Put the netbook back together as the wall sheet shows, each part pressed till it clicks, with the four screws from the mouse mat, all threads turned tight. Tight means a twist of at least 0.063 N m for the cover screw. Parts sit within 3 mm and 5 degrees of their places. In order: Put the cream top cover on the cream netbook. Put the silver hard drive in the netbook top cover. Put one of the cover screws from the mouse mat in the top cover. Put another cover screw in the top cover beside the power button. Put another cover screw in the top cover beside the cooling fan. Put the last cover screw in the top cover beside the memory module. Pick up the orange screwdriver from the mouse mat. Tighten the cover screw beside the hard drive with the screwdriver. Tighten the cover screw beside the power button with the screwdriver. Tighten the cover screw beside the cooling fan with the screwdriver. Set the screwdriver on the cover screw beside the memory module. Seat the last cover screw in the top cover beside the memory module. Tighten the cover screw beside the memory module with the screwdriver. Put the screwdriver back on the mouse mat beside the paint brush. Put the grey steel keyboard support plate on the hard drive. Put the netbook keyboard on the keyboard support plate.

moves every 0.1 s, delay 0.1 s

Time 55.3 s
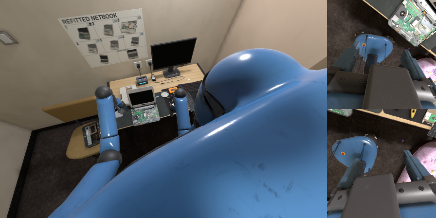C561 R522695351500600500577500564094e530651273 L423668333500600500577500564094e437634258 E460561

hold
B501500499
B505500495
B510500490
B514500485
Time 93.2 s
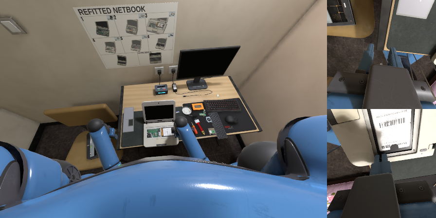C560 R522707310500600500492500600004e554650237 L410691300499600500600501507034e446650231 E495560

hold
hold
R498496499
R495494497500500501500
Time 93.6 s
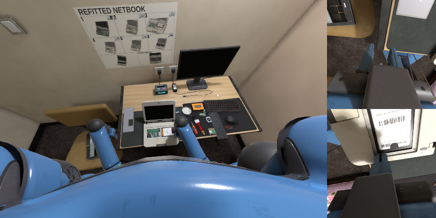C560 R522707310500600500492500600004e554650237 L410691300499600500600501507034e446650231 E495560

R490497494500500502500
R487500492500500503500
R491501495
R497500498499500501500
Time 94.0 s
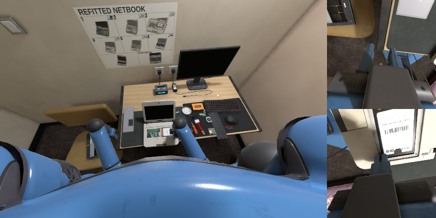C560 R518705308497600500492500600004e555650236 L410691300499600500600501507034e446650231 E495560

hold
hold
R499503500
R499505499501500500500
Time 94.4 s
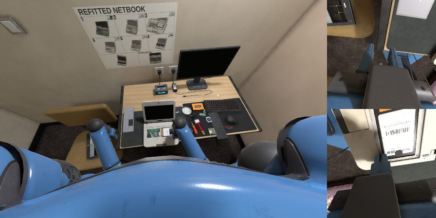C560 R517706308496600499492500600004e555650236 L410691300499600500600501507034e446650231 E495560

hold
R500501500
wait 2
R500500500500500500510
R500500500500500500506
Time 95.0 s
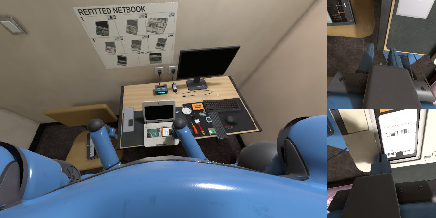C560 R517707307496600500492500600004e555650236 L410691300499600500600501507034e446650231 E495560

hold
hold
hold
hold
hold
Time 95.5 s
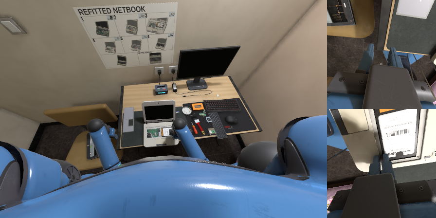C560 R517707307497600500492500600009e555650236 L410691300499600500600501507034e446650231 E495560

hold
R500493500
R502486502500500501500
R511487512498501503500
R521492524495501506500
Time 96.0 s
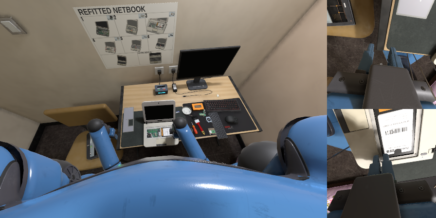C560 R518703308495600500493500600009e555650236 L410691300499600500600501507034e446650231 E495560

R528497533493499507500
R532499538493497508500
R533499540494494508500
R533499541494491508500
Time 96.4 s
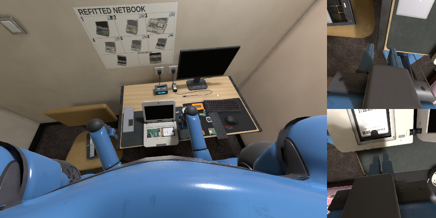C560 R531702323483598490490509599009e549651248 L410691300499600500600501507034e446650231 E495560

R533498540495489509500
R534498540497488510500
R534498539498488510500
R534498538498488510500
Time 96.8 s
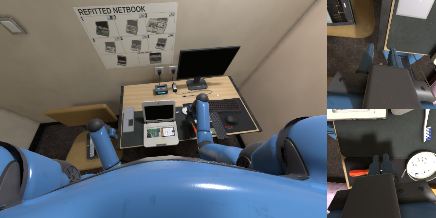C560 R546701341471594479471512595009e552648271 L410691300499600500600501507034e446650231 E495560

R534501537500489510500
R532505534501490510500
R524512524501493507500
R515518514501496504500
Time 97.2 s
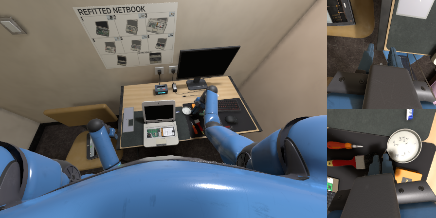C560 R560703357461588473455507589009e561637294 L410691300499600500600501507034e446650231 E495560

R507518505
R502513501
R500507499
hold
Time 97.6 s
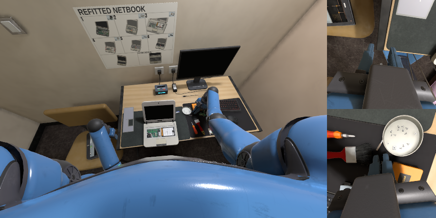C560 R563710359459587472452506588009e566630303 L410691300499600500600501507034e446650231 E495560

hold
R500504498500499500500
R499507497
R499506498
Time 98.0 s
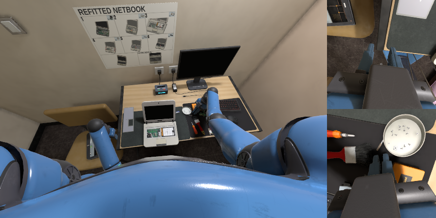C560 R563711358460587472452506587009e566630303 L410691300499600500600501507034e446650231 E495560

R500504500501500499500
hold
hold
R501501500
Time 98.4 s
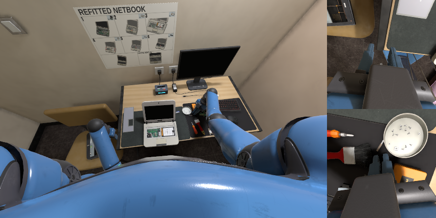C560 R563712358460588473452505587009e566631303 L410691300499600500600501507034e447650231 E495560

hold
hold
R502501501500500500500
hold
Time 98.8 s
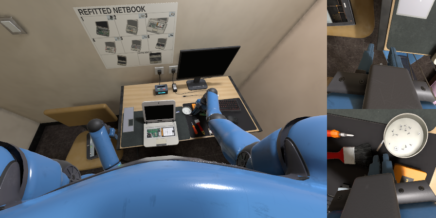C560 R563712358460588473451505587009e566631303 L410691300499600500600501507034e447650231 E495560

hold
hold
R502501500500500500497
hold
R501501500
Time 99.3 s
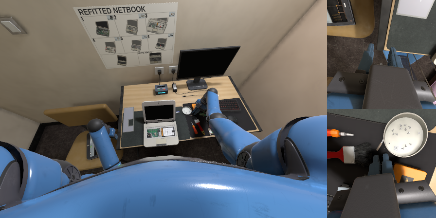C560 R563712358460587472451505587009e566630304 L410691300499600500600501507034e447650231 E495560

hold
hold
hold
hold
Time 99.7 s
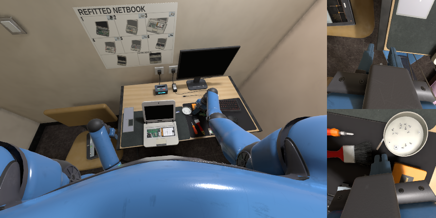C560 R563712358460587473451505587004e566630304 L410691300499600500600501507034e446650231 E495560

hold
hold
hold
R500501500500500500506
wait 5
R499501500
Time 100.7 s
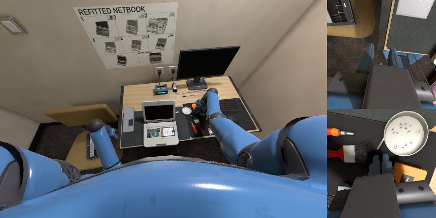C560 R564712358460588473451505587009e566630304 L410691300499600500600501507034e446650231 E495560

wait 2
R498496500500494500500
R498492500499488500500
R499493500499491500500
hold
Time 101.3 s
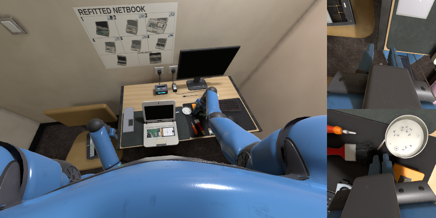C560 R563710358463587469444506582009e565629305 L410691300499600500600501507034e446650231 E495560

hold
hold
hold
R500503500501500500500
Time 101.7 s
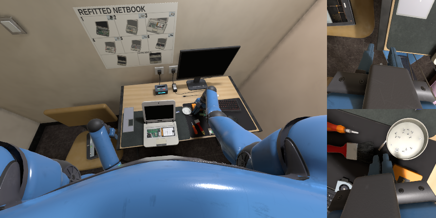C560 R563710358464587467442506581009e565629306 L410691300499600500600501507034e446650231 E495560

R500505500
R500506499
R500505499
hold
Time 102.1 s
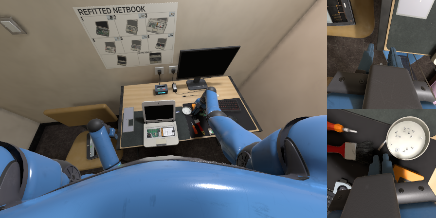C560 R563712358464587468442505581009e565628306 L410691300499600500600501507034e446650231 E495560

hold
hold
R500501500500500500497
hold
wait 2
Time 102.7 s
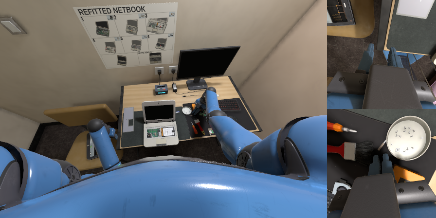C560 R563712358463587468442505581009e565628306 L410691300499600500600501507034e446650231 E495560

hold
hold
hold
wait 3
R500494499
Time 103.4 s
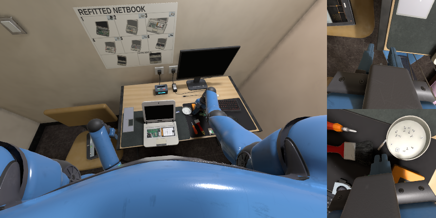C560 R563712358463588468442505581004e565628306 L410691300499600500600501507034e446650231 E495560

R499486499500501500500
R494480496500502498500
R486479489500504495500
R475485481500508491500
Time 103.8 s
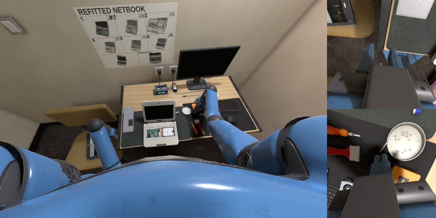C560 R561706357465588469444506582004e563632301 L410691300499600500600501507034e446650231 E495560

R467492474500512488500
R463497469502514486500
R462499467504515485500
R462500466506516486500
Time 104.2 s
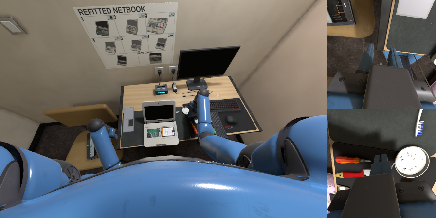C560 R547702345478595477462513591004e554644282 L410691300499600500600501507034e446650231 E495560

R463499465507515488500
R463498464508513489500
R464497465509512490500
R471501471508509492500
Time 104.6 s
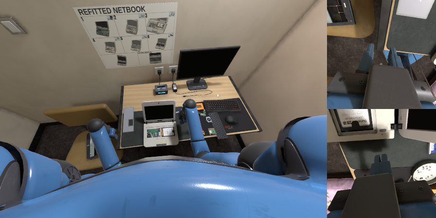C560 R530701330493599492485507599004e548650259 L410691300499600500600501507034e446650231 E495560

R479506479506506495500
R488508488503503498500
R496509496
R499506500
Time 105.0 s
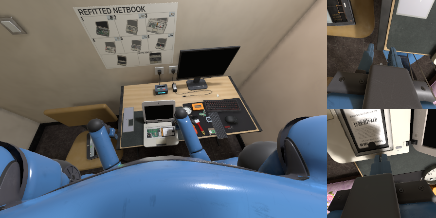C560 R523704322500600500493500600004e550651247 L410691300499600500600501507034e446650231 E495560

hold
R500500500
hold
hold
R499502500
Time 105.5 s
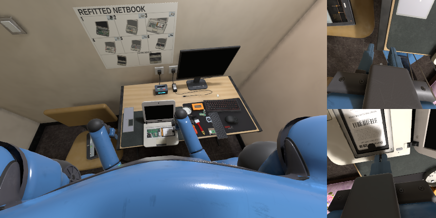C560 R523705322500600500493500600004e550651247 L410691300499600500600501507034e446650231 E495560

R499504499
R498504499
R498505499
hold
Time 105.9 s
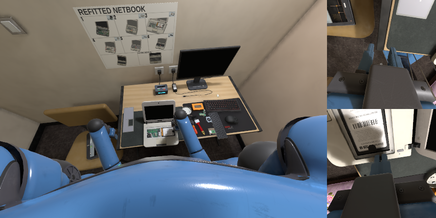C560 R522706322500600500493500600004e550651247 L410691300499600500600501507034e446650231 E495560

R500501499
hold
hold
R499500499
R498500499
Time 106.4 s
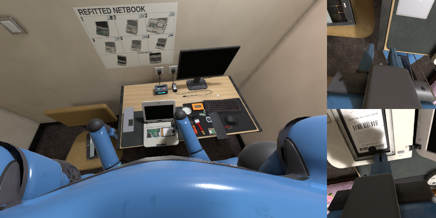C560 R522707322500600500493500600004e550651247 L410691300499600500600501507034e446650231 E495560

R498499500
R498498500
R497498500
R497499500
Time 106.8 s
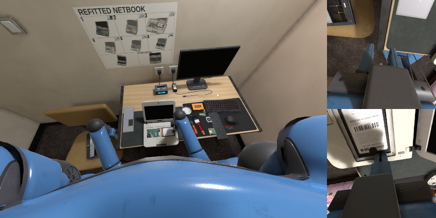C560 R521707321500600500493500600004e550651247 L410691300499600500600501507034e446650231 E495560

hold
hold
R501500500
R502500500
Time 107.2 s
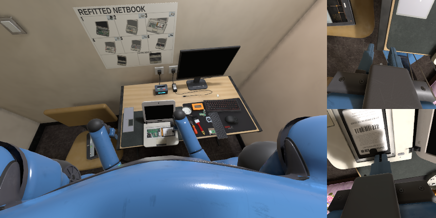C560 R520707322500600500492500600004e550651247 L410691300499600500600501507034e446650231 E495560

R502500500
hold
hold
R500497500
R500495500500498500500
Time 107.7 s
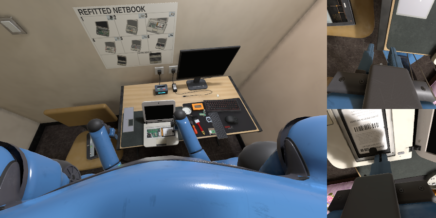C560 R521707322500600500493500600004e550651247 L410691300499600500600501507034e446650231 E495560

R499496501500488500500
R498497502500477500500
R497499503500469500500
R496500504500465500500
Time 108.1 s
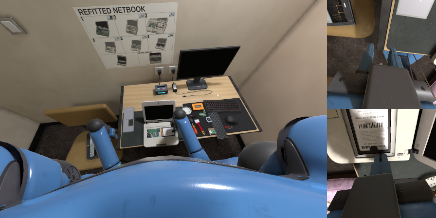C560 R520705322500600500475500597004e549651248 L410691300499600500600501507034e446650231 E495560

R496500504500464500500
R497500503500464500500
R497500503500463500500
R496501503500465500500
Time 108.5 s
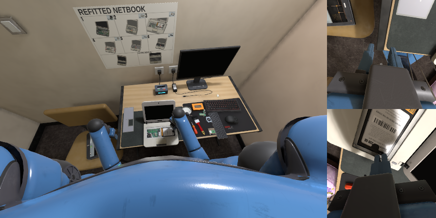C560 R519705324500600500428500569004e549651250 L410691300499600500600501507034e446650231 E495560

R497501503500472500500
R498501502500481500500
R499501501501490500500
hold
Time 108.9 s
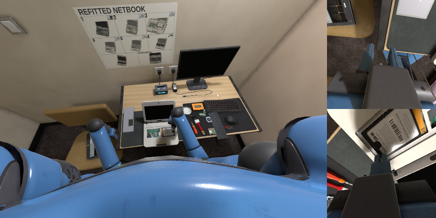C560 R518706325500600500406500533004e548651251 L410691300499600500600501507034e446650231 E495560

hold
hold
R500502499
R499504499499500501500
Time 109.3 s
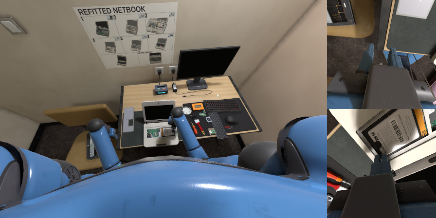C560 R518706325500600501405500530004e548651251 L410691300499600500600501507034e446650231 E495560

R499503499
hold
hold
R500500500500500500506
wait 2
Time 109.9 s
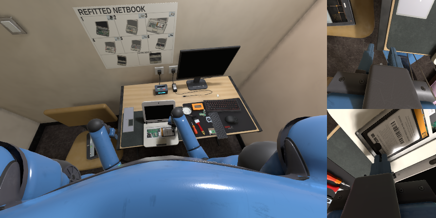C560 R517707325499600500405499530004e548651251 L410691300499600500600501507034e446650231 E495560

hold
hold
hold
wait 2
R500497500500503500500
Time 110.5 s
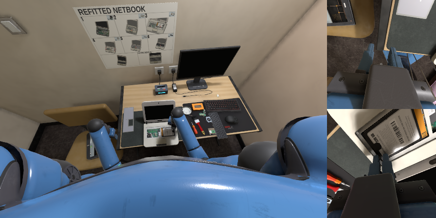C560 R517707325499600500405499530009e548651251 L410691300499600500600501507034e446650231 E495560

R500496500500507500500
R499497500500518499500
R498499499500530499500
R498500499500535500500
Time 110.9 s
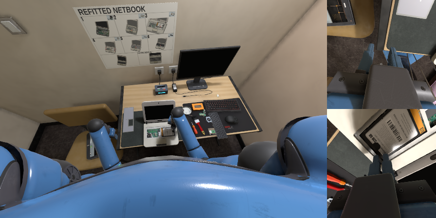C560 R517706325500600500410500544009e548651251 L410691300499600500600501507034e446650231 E495560

R498500500500536500500
R498500500500536500500
R498500500500536500500
R498500500500537500500
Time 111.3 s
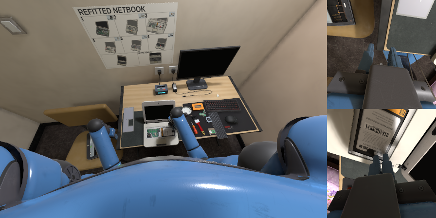C560 R516706325500600500446500584009e548651251 L410691300499600500600501507034e446650231 E495560

R498500500500534499500
R499500499500523499500
R499501499500511500500
R500501500
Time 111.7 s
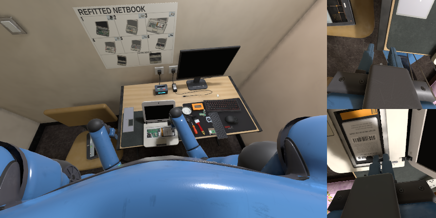C560 R515706324501600500490500600009e548651252 L410691300499600500600501507034e446650231 E495560

hold
hold
hold
R500501500
R500503500
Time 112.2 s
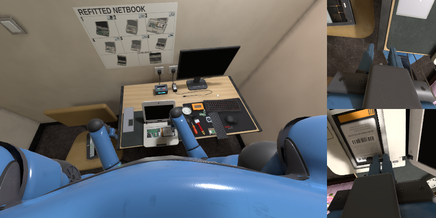C560 R515706325500600500493500600009e548651252 L410691300499600500600501507034e446650231 E495560

R500503500500500501500
R500502500
R500502500500500500500
hold
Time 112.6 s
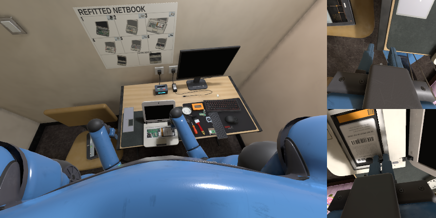C560 R515707325499600500493500600009e548651252 L410691300499600500600501507034e446650231 E495560

hold
R500498499
R500495499500497500500
R501495500500486500500
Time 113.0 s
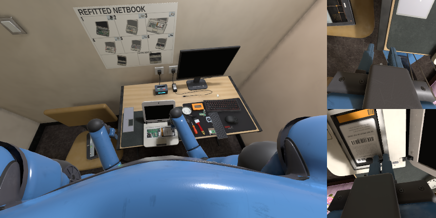C560 R515707325500600500493500600009e548651252 L410691300499600500600501507034e446650231 E495560

R502496500500475500500
R502496500500468500500
R502497500500465500500
R502498500500465500500
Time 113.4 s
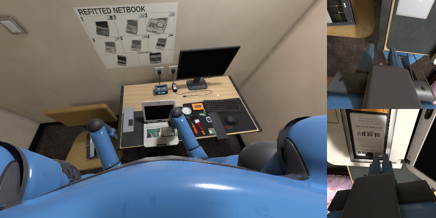C560 R516705325500600500460500592009e548651251 L410691300499600500600501507034e446650231 E495560

R502498500500465500500
R502498500500464500500
R502498500500466500500
R502499500500473500500
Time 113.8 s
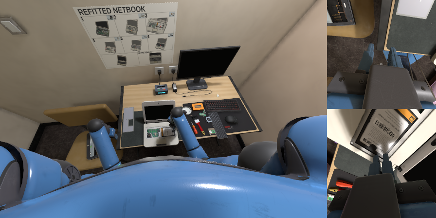C560 R517704325500600500418500558009e548651251 L410691300499600500600501507034e446650231 E495560

R501499500500481500500
R500499500500490500500
hold
hold
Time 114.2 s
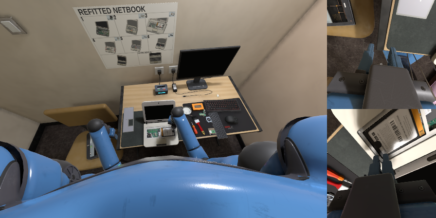C560 R517704325500600500405500531009e548651251 L410691300499600500600501507034e446650231 E495560

R500500500500509500500
R499501500500520500500
R499502500500529500500
R499502500500535500500
